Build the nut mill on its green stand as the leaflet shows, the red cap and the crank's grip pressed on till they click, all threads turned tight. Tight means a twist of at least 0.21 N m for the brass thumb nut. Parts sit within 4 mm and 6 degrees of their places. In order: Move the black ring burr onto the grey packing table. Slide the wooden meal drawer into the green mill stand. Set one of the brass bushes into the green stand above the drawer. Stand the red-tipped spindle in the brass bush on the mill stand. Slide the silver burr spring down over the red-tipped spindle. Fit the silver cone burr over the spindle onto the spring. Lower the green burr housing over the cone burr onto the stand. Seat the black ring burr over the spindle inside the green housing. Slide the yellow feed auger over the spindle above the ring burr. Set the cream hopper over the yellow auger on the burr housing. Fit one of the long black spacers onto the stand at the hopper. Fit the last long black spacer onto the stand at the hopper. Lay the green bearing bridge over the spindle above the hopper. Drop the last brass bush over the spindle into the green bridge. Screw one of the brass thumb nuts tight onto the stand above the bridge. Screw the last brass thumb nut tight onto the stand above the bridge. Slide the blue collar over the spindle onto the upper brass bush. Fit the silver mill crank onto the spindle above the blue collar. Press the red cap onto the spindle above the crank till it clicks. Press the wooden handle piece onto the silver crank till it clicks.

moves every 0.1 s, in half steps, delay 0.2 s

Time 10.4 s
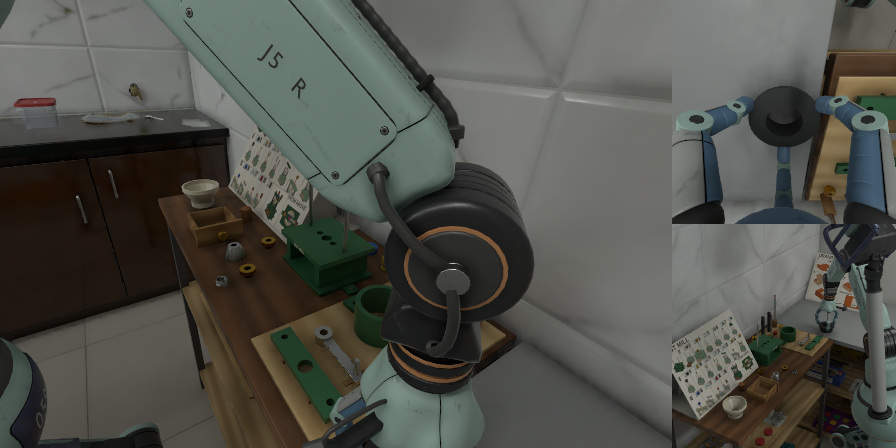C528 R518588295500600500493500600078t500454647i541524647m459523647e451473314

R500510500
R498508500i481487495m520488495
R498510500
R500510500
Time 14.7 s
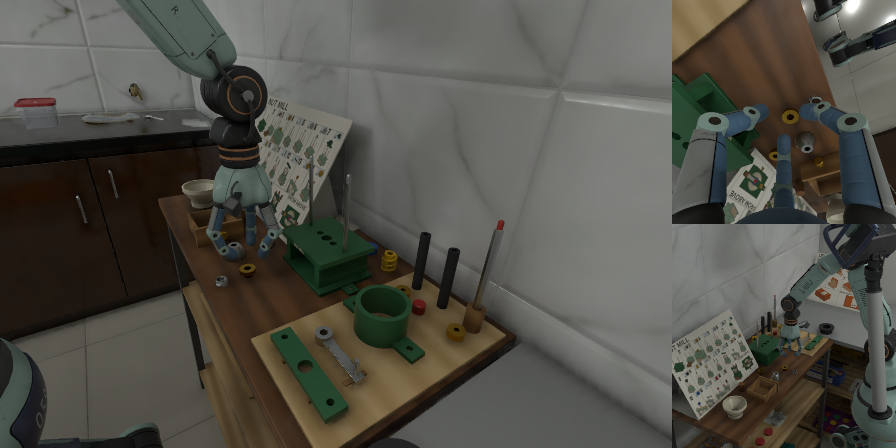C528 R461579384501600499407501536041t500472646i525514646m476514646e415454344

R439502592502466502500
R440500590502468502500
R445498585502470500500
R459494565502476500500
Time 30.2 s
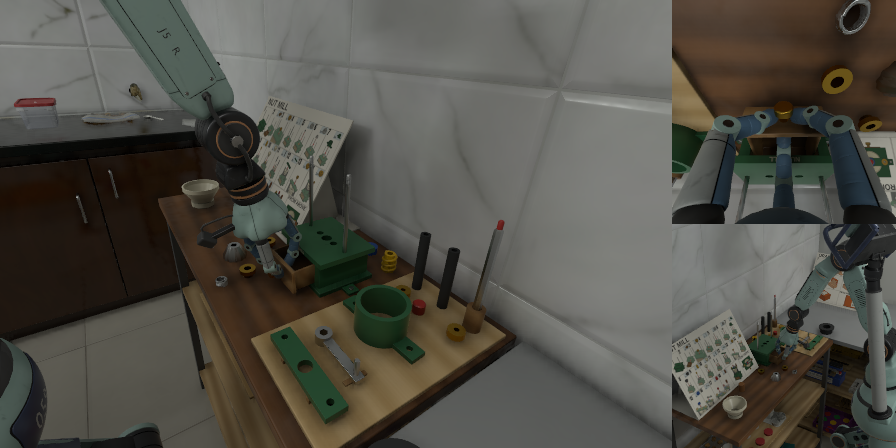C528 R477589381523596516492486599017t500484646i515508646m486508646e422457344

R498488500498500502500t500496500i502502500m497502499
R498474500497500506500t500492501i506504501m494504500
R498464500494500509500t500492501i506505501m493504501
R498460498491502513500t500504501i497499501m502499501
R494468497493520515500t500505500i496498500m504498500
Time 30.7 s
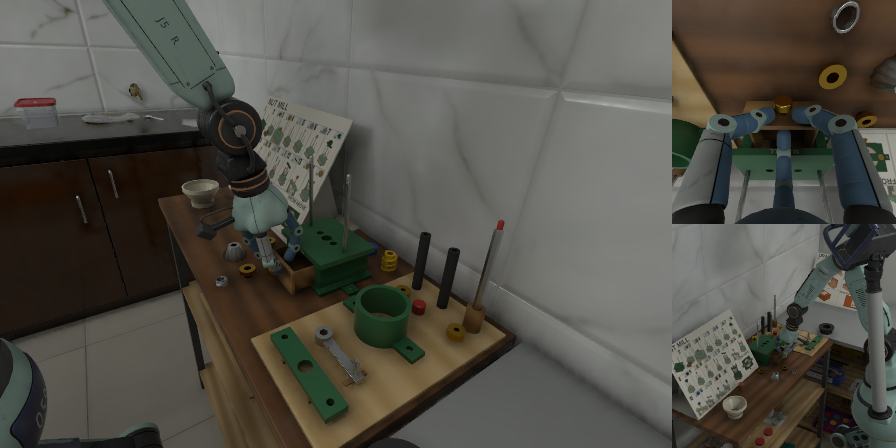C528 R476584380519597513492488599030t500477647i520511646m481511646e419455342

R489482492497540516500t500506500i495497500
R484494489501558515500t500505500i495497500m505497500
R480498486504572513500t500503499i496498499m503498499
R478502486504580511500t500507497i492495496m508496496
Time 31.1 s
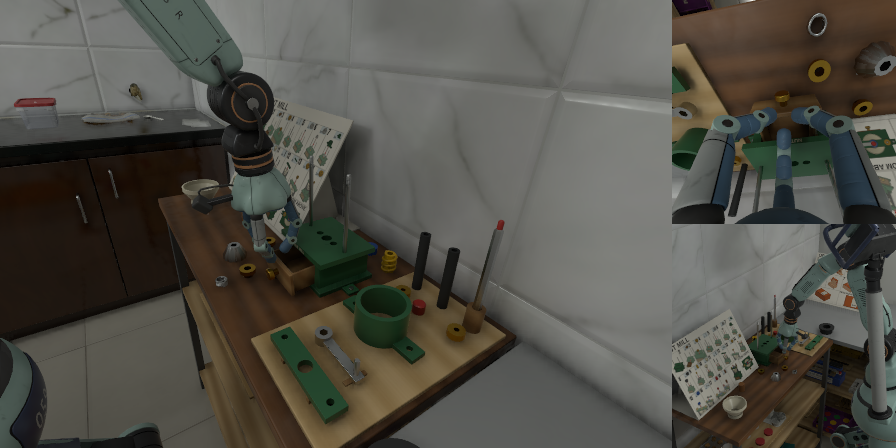C528 R474580379511599507520491598018t500483647i515509647m485509647e418454341

R480504486502578511500t500502499i498498499m502499499
R482508486500574510500t500504499i495497498m504498498
R484516489500566508500t500503499m503498499
R487534491501540504500t500498501i503502502m497502502
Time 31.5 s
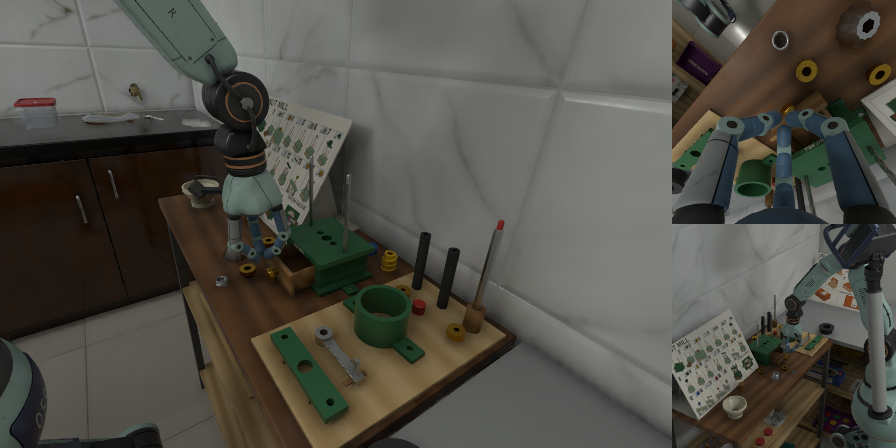C528 R469580375506600504571493570008t500488645i510505645m490506645e417453341

R494550497500516502500m497502503
R505546505
R514532511
R522514514
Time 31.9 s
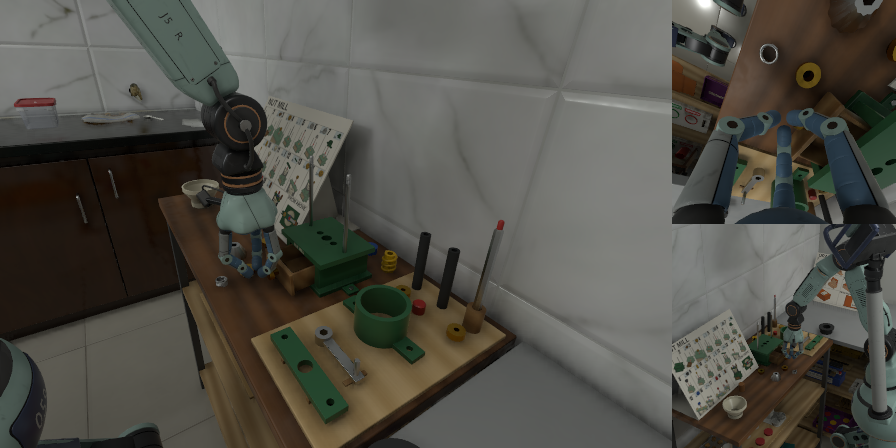C528 R468590375504600503583495555012t500486646i512507647m488507647e422457344

R522502514
R515498509
R506500503
hold
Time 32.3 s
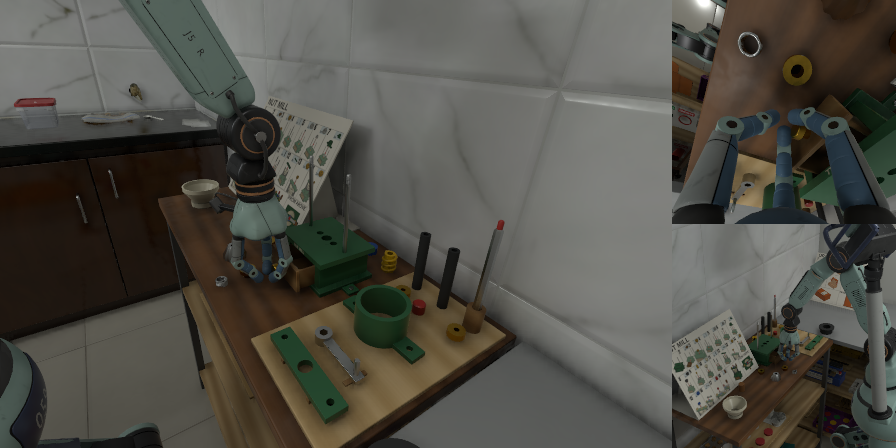C528 R472591377504600503583495556012t500486646i512507647m488507647e426459346

hold
R509498508
R518498514
R522500514
R520500512
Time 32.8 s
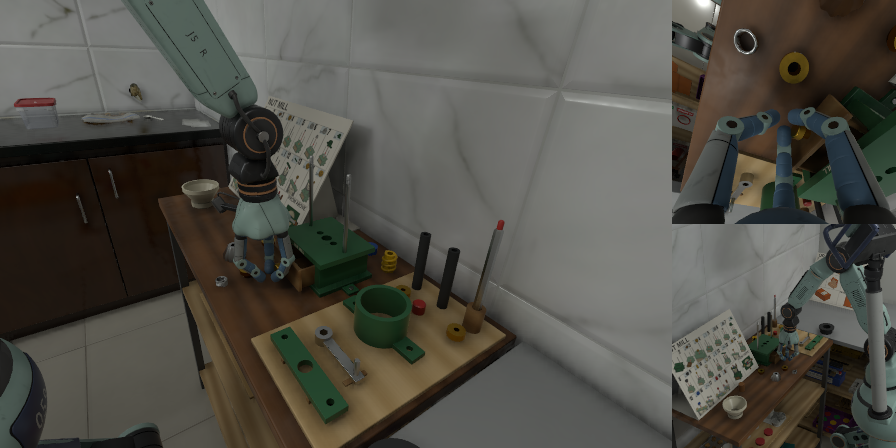C528 R473591379504600503583495556012t500486646i512507647m488507647e427460347

R511500508
R504500503
hold
hold
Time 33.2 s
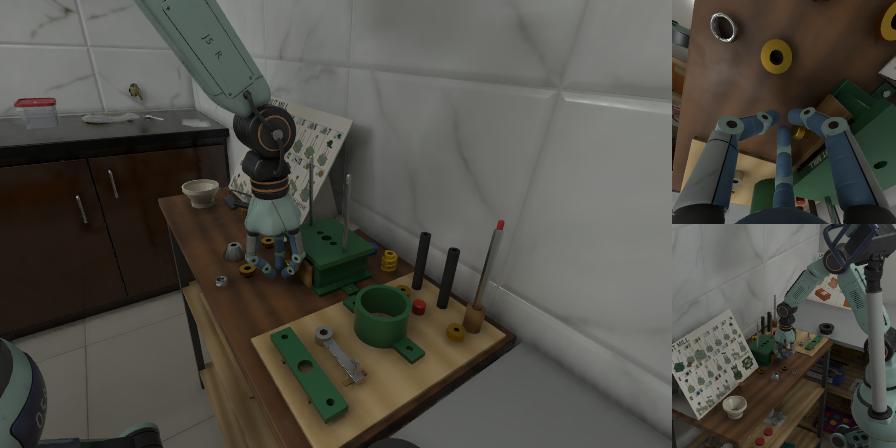C528 R477591381504600503583495556012t500486646i512507647m488507647e428461348

hold
R504498503
R507498505
R509500508
R511502508
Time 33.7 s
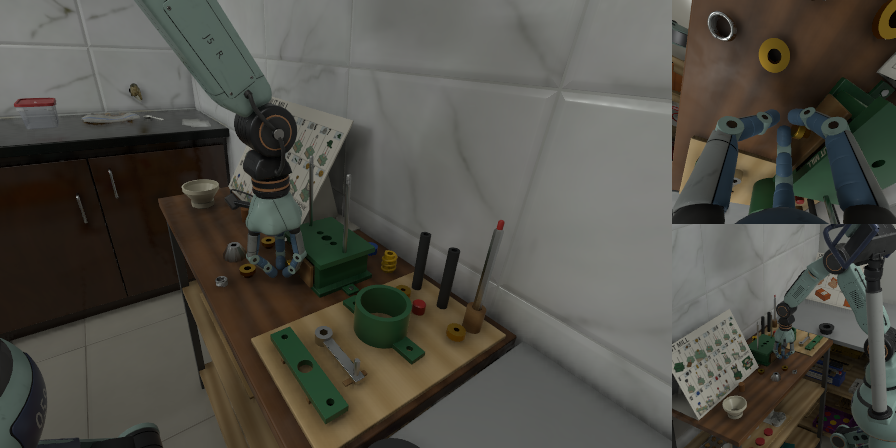C528 R477590381504600503583495556012t500486646i512507647m488507647e428461348

R511500508
R511500508i499501500
R498500500m501503500
Ri498504500
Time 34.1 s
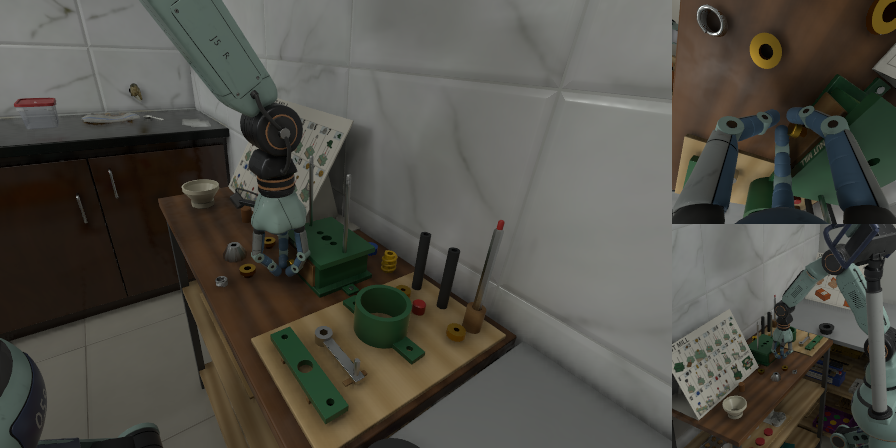C528 R479591382504600502583495556012t500486646i514504647m487503647e429462349

R498500498i497504500m502505500
hold
Ri497503499
Rm502503499
R500500500
R491496492m502503499
R486494489i497502499
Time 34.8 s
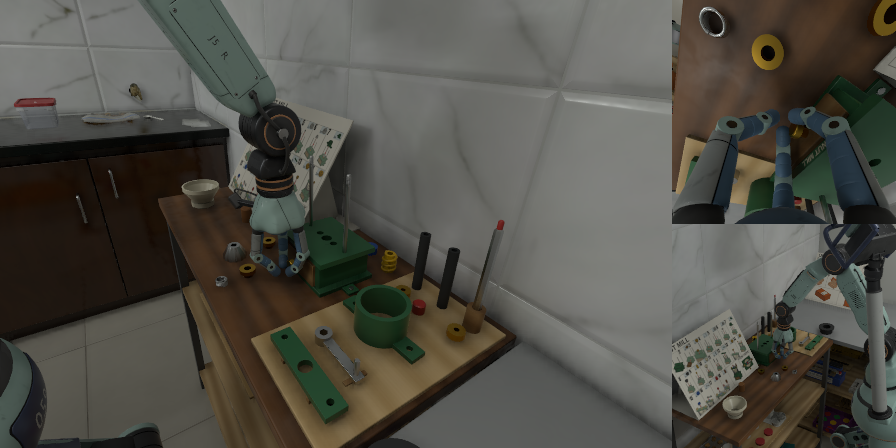C528 R478591382504600503583495556013t500486646i513507647m487507646e429462349

R489496492m501501500
Ri500498500m499499501
Ri501498501m499498501
hold
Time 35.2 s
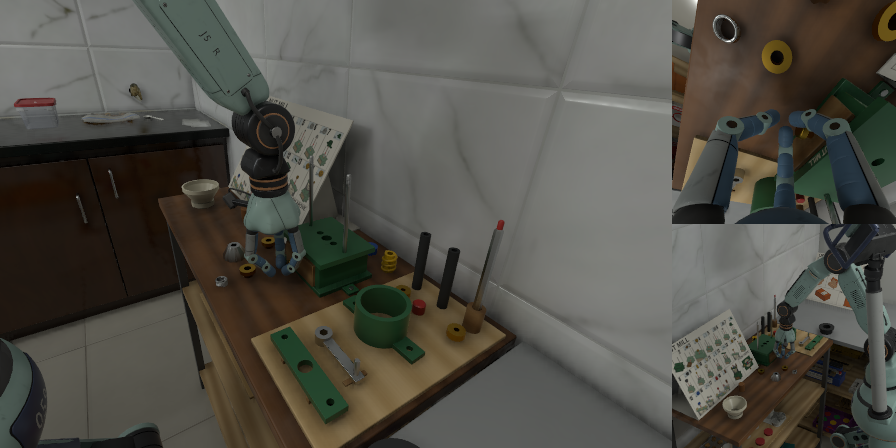C528 R476590380505600503583495556013t500486646i511509646m489509646e427460347

R500498500i501499500
R500488500e500488500
R500472500e500472500
R502458502e498460500
R502450502e494456497
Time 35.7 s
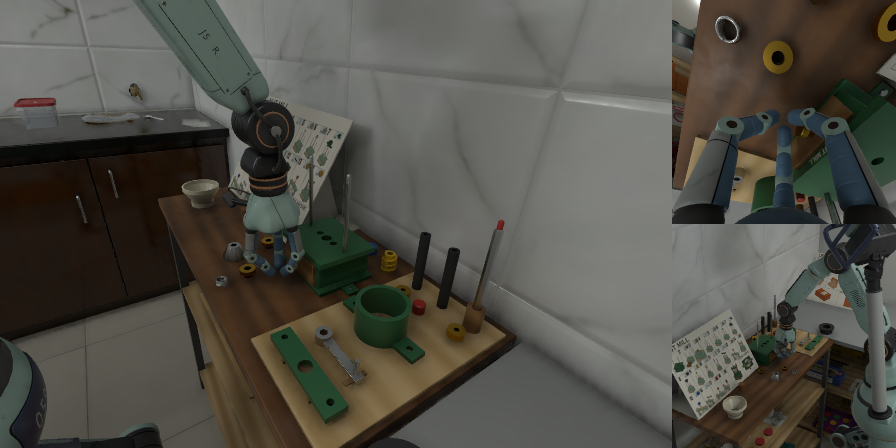C528 R476588380505600503583495556012t500486646i512507646m488507647e427457347

R500452500e494456497
R500456500e498456498
R502458500e500456500
R502460500e504458501
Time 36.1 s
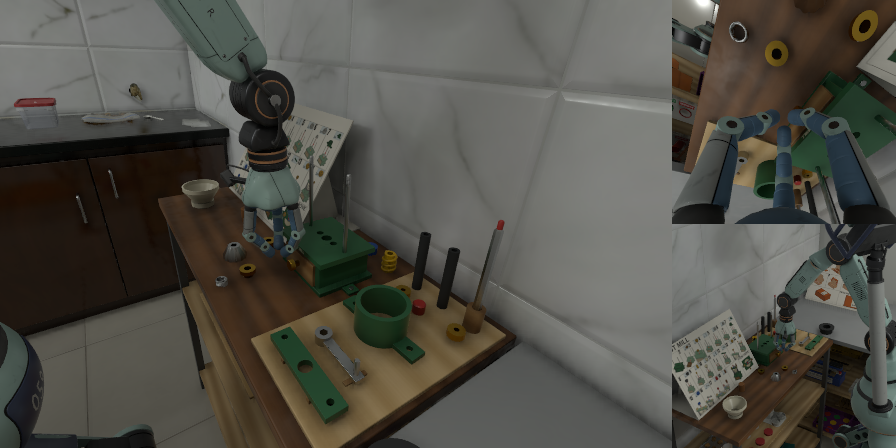C528 R476577380505600503583495556012t500486646i512507646m488507647e426448347

R500462500e504456503
R498468500e507458505
R498478500e513464509
R498494500
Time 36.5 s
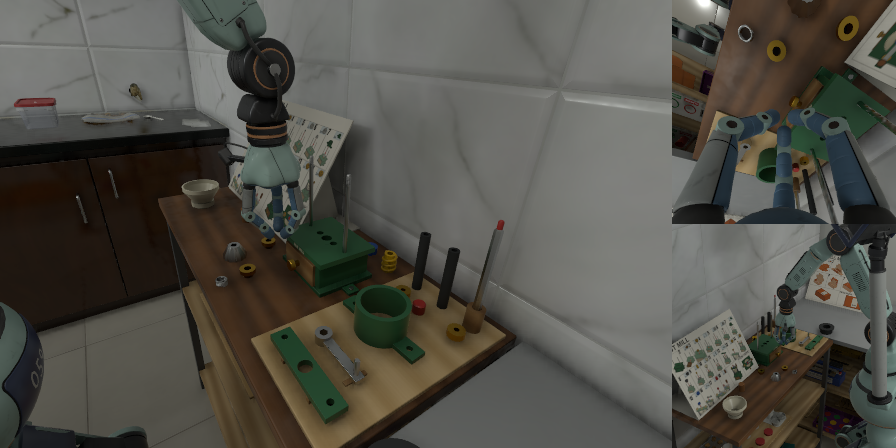C528 R476568380505600503583495556012t500486646i512507646m488507647e427439347

hold
hold
hold
hold
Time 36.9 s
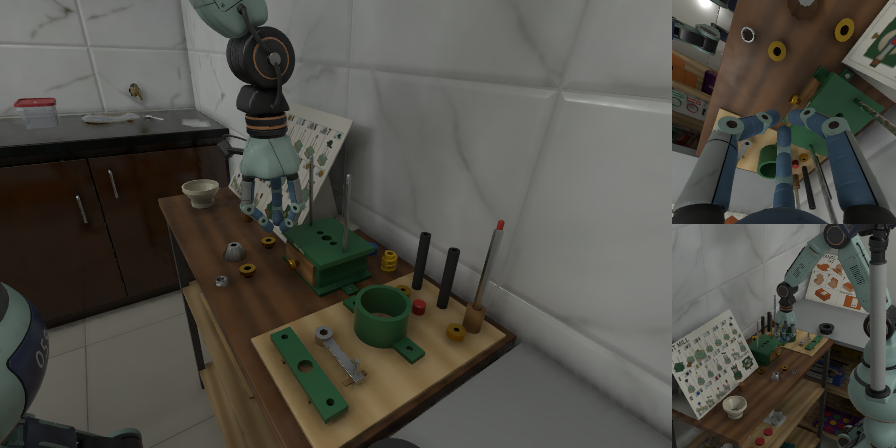C528 R476567380504600503583495556012t500486646i512507646m488507647e428437348

R491510504500476500500t500491500i508504500m492504500
R476520510498452502500t500484500i514508500m486508500
R465528514496434501500
R460532515496424501500
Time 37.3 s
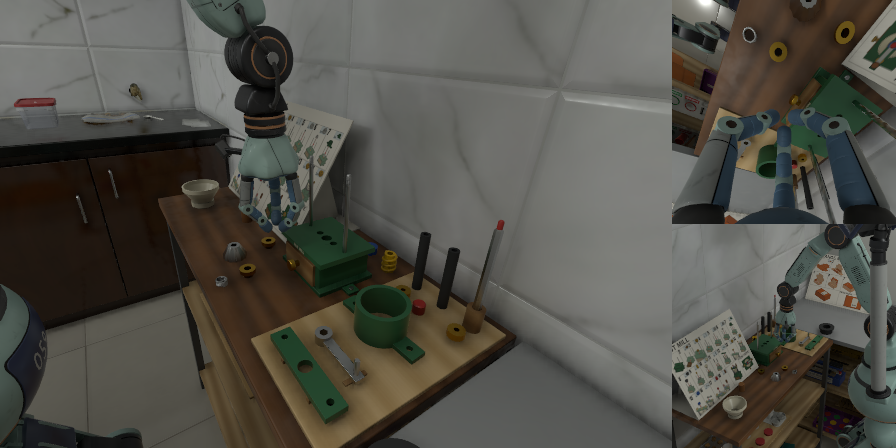C528 R475569381504600503575495565021t500481646i516509646m484509647e429437349

R458534516496420501500
R458536516497420504500
R464538515497428504500
R471540511498440502500
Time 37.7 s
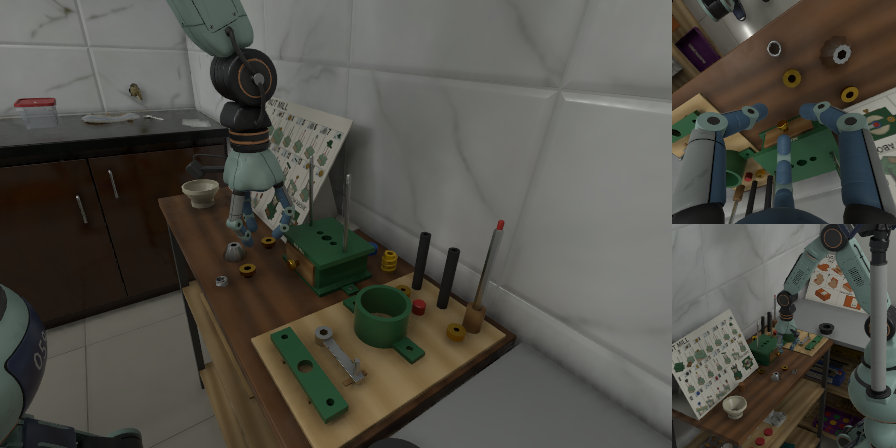C528 R465577385501600501522499598044t500470646i526515646m474515647e430440354

R482538507500464500500
R493532503
R500518500
hold
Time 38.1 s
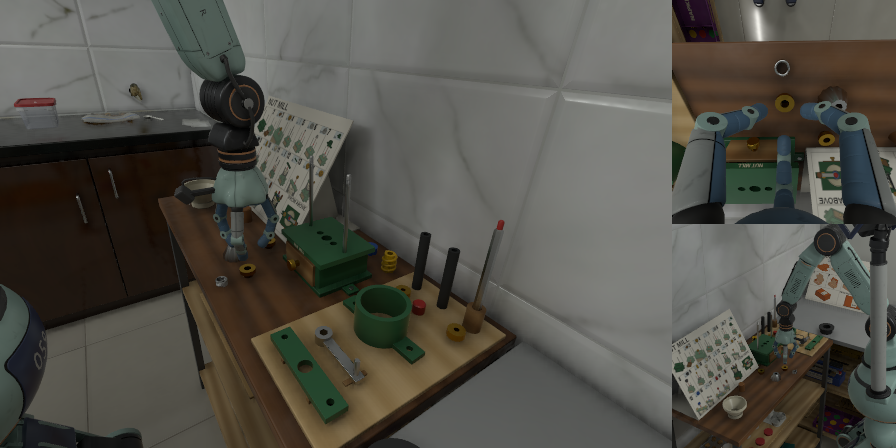C528 R460584386500600500492500600044t500470646i526515646m474515647e433444359

hold
hold
hold
hold
hold
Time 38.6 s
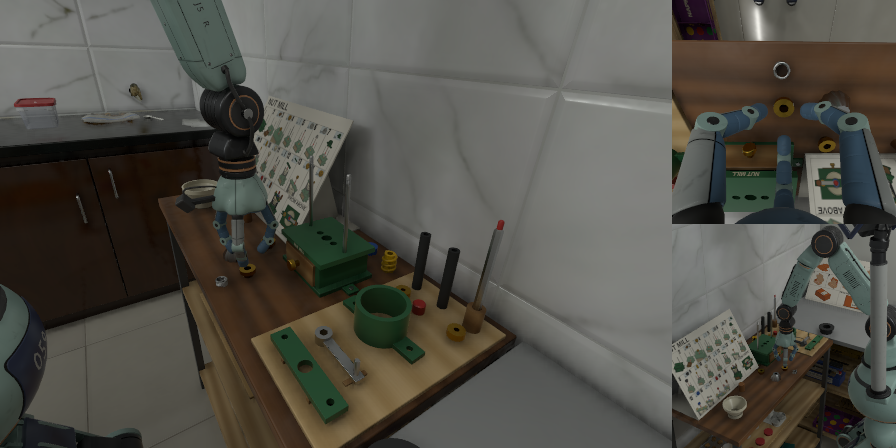C528 R461586386500600501493500600044t500470646i526515646m474515647e433445360

R500510500
R500520500
R502530500
R502536500
R500530500
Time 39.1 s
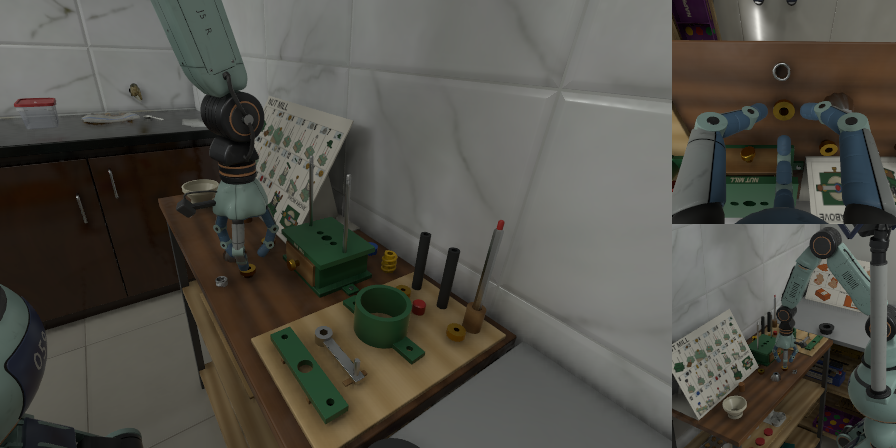C528 R461590386500600500493500600044t500470646i526515646m474515647e435447361

R500520500t500504500i496498500m505497500
R500510500
R500504500t500504500i496498500m505497500
Rt500504500i496498500m505497500
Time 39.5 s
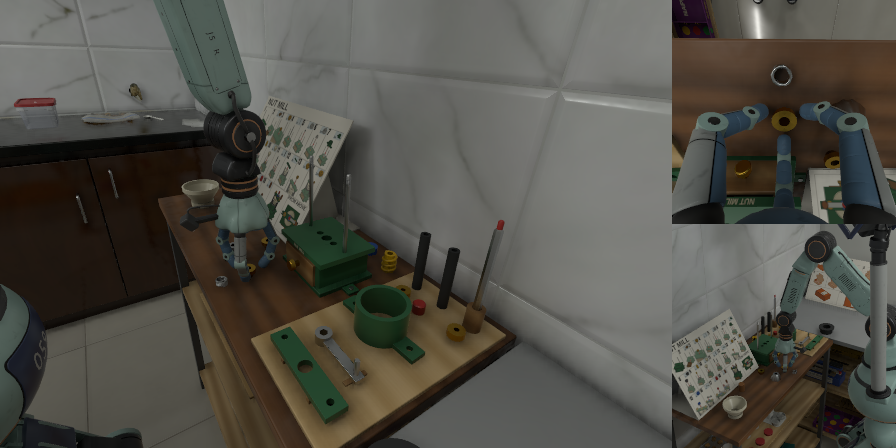C528 R461594386500600500493500600038t500473646i523514646m477513647e438451364

Rt500504500i496498500m505497500
Rt500504500i496498500m505497500
Rt500504500i496498500m505497499
Rt500501500i499499500m502499499
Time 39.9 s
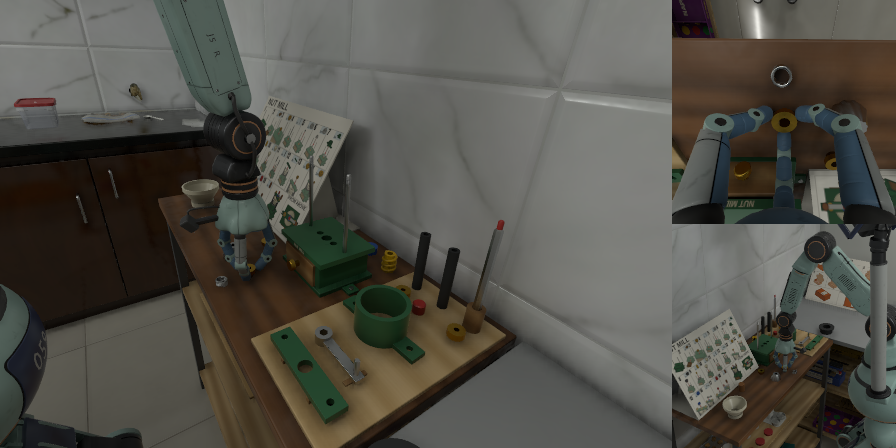C528 R461594386500600501493499600028t500477646i520512647m482510647e438451364

Rt500506497i491495495m510494495
Rt500513494i483490490m517490490
Rt500517492i479488488m522487487
Rm521488487
